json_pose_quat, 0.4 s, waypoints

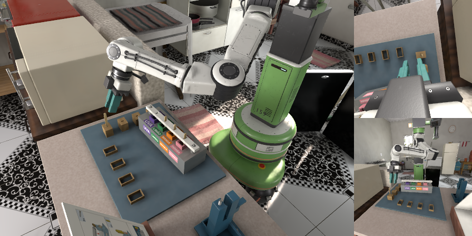R 869 -200 160, 41 -7 -91, -17 -99 0, 24. Base. Camera 1174 464 724, -52 -54 -66, -74 68 3
{"arm": {"position": [0.869, -0.200, 0.160], "rotation": [0.018, 0.973, -0.082, 0.213], "gripper": 0.024}, "base": [0.000, 0.000, 0.000]}

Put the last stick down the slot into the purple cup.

{"arm": {"position": [0.887, -0.218, 0.155], "rotation": [0.020, 0.972, -0.084, 0.217]}}
